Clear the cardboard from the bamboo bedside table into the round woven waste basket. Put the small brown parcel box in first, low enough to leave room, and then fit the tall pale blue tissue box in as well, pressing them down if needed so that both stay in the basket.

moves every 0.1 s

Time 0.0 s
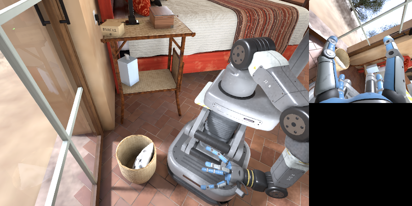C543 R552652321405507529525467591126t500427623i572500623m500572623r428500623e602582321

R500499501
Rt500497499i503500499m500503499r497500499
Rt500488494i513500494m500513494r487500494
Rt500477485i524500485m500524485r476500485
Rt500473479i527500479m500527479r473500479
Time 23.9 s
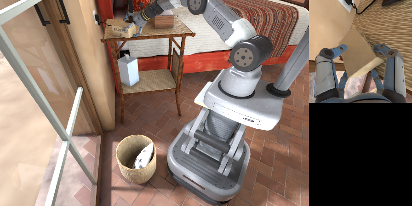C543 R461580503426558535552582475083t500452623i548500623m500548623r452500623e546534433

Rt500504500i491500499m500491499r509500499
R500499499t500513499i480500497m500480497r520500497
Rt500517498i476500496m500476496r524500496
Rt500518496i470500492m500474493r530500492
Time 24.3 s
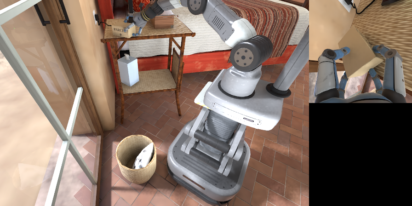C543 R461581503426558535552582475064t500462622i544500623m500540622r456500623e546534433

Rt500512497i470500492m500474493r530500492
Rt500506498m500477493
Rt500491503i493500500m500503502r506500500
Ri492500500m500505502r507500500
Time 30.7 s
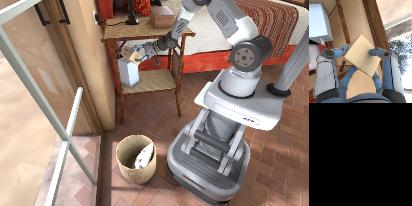C543 R473609471416547526447421469073t500455623i534500622m500542623r476500619e547527428

R500528526491515508500t499520496i489499498m493473492r508499498
R498524528492515509500i489499498m493473492r508499498
R495519531492515509500i489498498m493473492r509499497
R492515533493515510500i489498498m493473492r509499497
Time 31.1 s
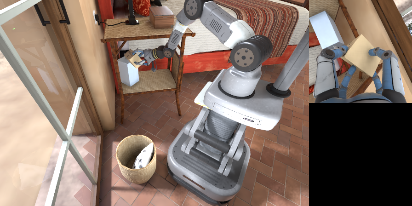C543 R471621484418541539452412492073t500455623i534500622m500542623r476500619e543541434

R489511534494515510500i490498498m493473492r509499497
R487508534494515511500i490498498m493473492r509499497
R486505534494514511500i490498498m493473492r509499497
R486502532495513511500i490498498m493473492r509499497
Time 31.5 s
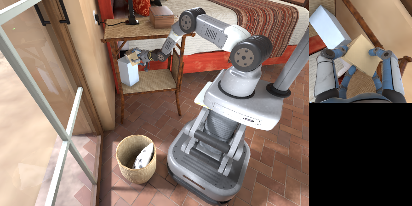C543 R466626499422534553467406510073t500455623i534500622m500542623r476500619e540555437

R489500525496511509500i490498498m492473492r510499497
R492499517497508507500t499521496i491498498m492473492r510499497
R495498509t499521496i491498498m492473492r510499497
Rt499521496i491498498m492473492r510499497
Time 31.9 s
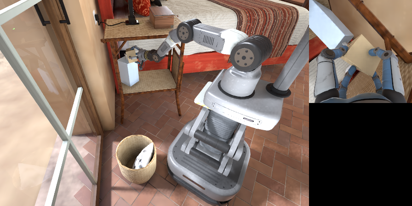C543 R462627507426529560477404519073t500455623i534500622m500542623r476500619e539564437

Ri491498498m492473491r510499496
Ri491498498m492473491r510499496
Ri491498498m492473491r510498496
Rt499521496i492498499m492474492r510498497
R501497500t499521496i492498499m491474492r511498497
R501496500t499521496i492498499m491474492r511498497
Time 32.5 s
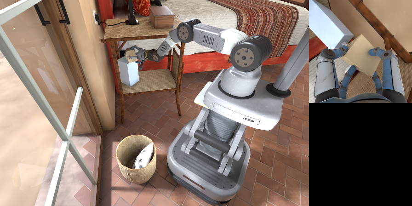C543 R462626508426529560478404519073t500455623i534500623m500542623r476500619e539564437

Ri492498498m491474491r511498496
Rt499521496i492498499m491474492r511498496
Rt499521496i492498499m491474492r511498496
Rt499521496i493498499m491474492r511498496
R501501499t499521496i493498499m491474492r511498496
R501507499t499521496i493498499m491474492r511498496e500509500
